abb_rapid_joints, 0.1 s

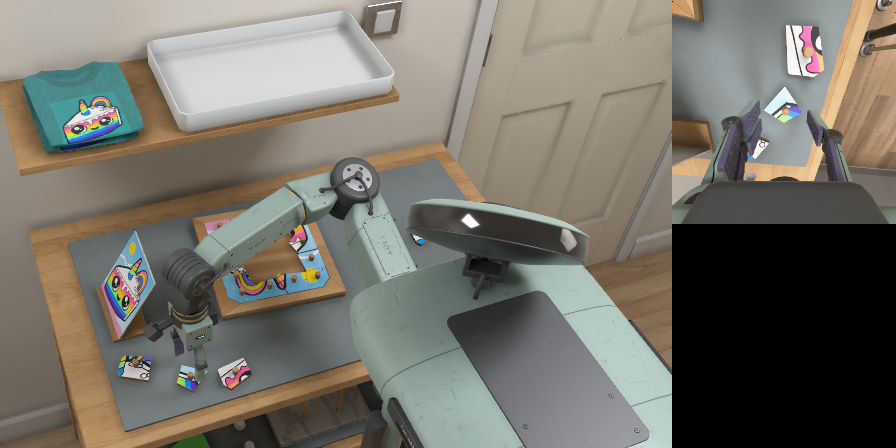R joints 5 108 -83 117 -71 88 16, 465 348 71, 0 -1 -100, -99 -11 0, 60. Torso joints 584. Base. Camera -505 615 1463, 62 -34 -71, -40 -91 9
MoveAbsJ [5.3,108.2,-83.0,116.7,-70.8,88.3,16.0], vmax, fine, tool0;
g_MoveTo 59.6;
Set_torso [583.7];
Set_base [0.0,0.0,0.0];

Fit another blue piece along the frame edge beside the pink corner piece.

MoveAbsJ [4.6,107.7,-84.4,116.8,-71.7,86.8,18.0], vmax, fine, tool0;
